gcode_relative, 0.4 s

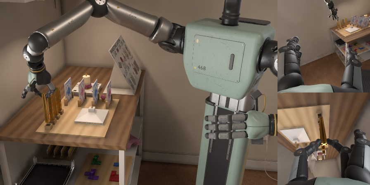R 485 -623 998, -28 -25 -93, 55 -84 7, 9, tips 0 -14 144, 23 85 142, 0 13 145, -23 86 141. L 442 143 1118, 34 -92 -17, -90 -27 -35, 126, tips 0 76 145, 23 -74 147, 0 -74 147, -23 -74 147. Base. Camera 1161 422 1536, -73 -56 -40, -62 79 2

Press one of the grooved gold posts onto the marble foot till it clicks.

T1 G91 G1 X-15.2 Y-69.9 Z14.9 A0.0 B0.0 C0.0 S0.0
T1 M100 (index) 0.0 -4.7 3.1
T2 G91 G1 X0.1 Y0.2 Z-0.1
